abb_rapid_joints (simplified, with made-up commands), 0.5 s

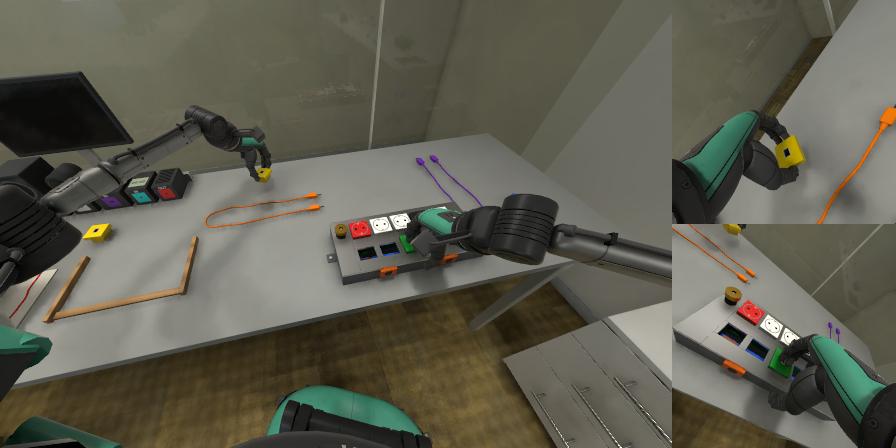R joints 82 58 -87 131 45 -64 59, 442 -89 871, 2 3 -100, 92 38 3, 52, tips 15 15 125, 24 82 126, 7 80 126, -10 40 65, -21 39 59. L joints 74 55 -65 74 65 -54 17, 657 369 864, 0 0 -100, -100 3 0, 40, tips 15 -19 124, 23 -74 125, 6 -74 126, -10 -44 55, -22 -43 50. Torso joints 217. Base. Head 12 40. Camera 148 17 1263, 64 16 -75, 20 -98 -3
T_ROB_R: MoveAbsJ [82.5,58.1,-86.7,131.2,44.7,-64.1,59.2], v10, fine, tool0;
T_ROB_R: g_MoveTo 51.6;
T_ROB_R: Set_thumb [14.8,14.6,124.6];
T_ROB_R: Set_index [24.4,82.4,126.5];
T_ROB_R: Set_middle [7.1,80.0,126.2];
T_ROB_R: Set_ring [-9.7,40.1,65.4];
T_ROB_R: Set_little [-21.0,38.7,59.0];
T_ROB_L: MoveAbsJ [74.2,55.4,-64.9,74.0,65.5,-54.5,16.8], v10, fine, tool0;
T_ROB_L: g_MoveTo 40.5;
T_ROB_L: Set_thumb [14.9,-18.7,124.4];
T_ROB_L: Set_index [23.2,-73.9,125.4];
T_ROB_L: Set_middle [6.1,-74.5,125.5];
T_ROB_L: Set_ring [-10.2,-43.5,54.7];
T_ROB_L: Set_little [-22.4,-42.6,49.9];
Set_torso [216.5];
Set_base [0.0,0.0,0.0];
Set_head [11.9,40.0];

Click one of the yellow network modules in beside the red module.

T_ROB_R: MoveAbsJ [88.6,62.3,-83.5,119.3,57.3,-64.4,49.7], v300, fine, tool0;
T_ROB_R: g_MoveTo 56.2;
T_ROB_R: Set_thumb [14.8,11.3,124.6];
T_ROB_R: Set_index [23.3,82.0,125.5];
T_ROB_R: Set_middle [6.8,83.1,126.2];
T_ROB_R: Set_ring [-9.7,40.1,66.4];
T_ROB_R: Set_little [-21.0,38.7,60.0];
T_ROB_L: MoveAbsJ [73.6,61.8,-66.7,97.2,69.8,-55.8,13.7], v300, fine, tool0;
T_ROB_L: g_MoveTo 24.6;
T_ROB_L: Set_thumb [17.0,-42.7,118.4];
T_ROB_L: Set_index [22.2,-62.9,123.4];
T_ROB_L: Set_middle [6.1,-62.5,122.5];
T_ROB_L: Set_ring [-10.2,-43.6,55.6];
T_ROB_L: Set_little [-21.6,-41.8,50.9];
Set_torso [217.4];
Set_base [0.1,0.0,0.0];
